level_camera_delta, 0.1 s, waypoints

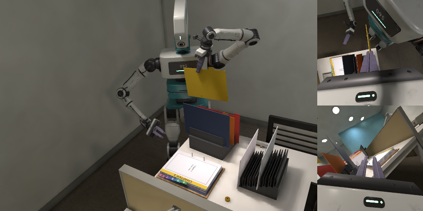R -88 1048 1431, 44 -19 -88, -55 71 -43, 20. L 181 664 1554, -23 95 23, 61 -4 79, 0. Base. Camera 1891, -5 50 87, 99 11 0

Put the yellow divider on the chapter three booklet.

R482487538483507516500 L444454500493493496499 B500500500
